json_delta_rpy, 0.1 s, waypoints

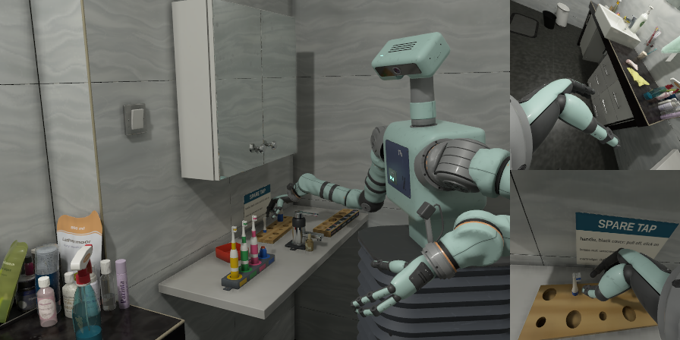R 400 -629 839, 49 35 -80, 58 -82 0, 10, tips 13 23 104, 13 56 105, 5 37 62. L 294 456 1034, 64 -68 -37, -52 -73 45, 81, tips 13 10 103, 18 -89 104, 3 -89 105. Base. Camera 510 1225 1401, -3 -98 -19, -100 3 -3

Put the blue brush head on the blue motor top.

{"right": {"position": {"x": 3.8, "y": 2.3, "z": -13.2}, "grip": 0.12, "thumb": {"thumb_x": 0.2, "thumb_y": 0.4, "thumb_z": 0.1}, "index": {"index_x": 0.6, "index_y": -0.8, "index_z": 0.9}, "middle": {"middle_x": 0.0, "middle_y": -0.2, "middle_z": -0.3}}, "left": {"position": {"x": -0.2, "y": -0.2, "z": 0.1}, "rotation": {"roll": 0.7, "pitch": -0.1, "yaw": 0.0}}, "base": {"forward": 0.2, "left": 0.7, "turn_left": 0.1}}
